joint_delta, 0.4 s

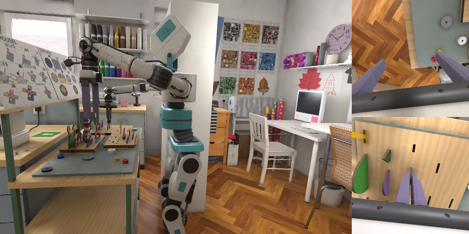R joints 86 56 -93 76 -91 84 -69, 527 -405 84, 0 0 -100, -100 3 0, 5. L joints 108 65 -85 87 97 -111 24, 456 420 289, 0 0 -100, 0 -100 0, 128. Torso joints 387. Base. Camera 253 1244 416, -17 -97 -17, -99 17 4

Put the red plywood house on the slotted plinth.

R552497526583513574585495 B500500500
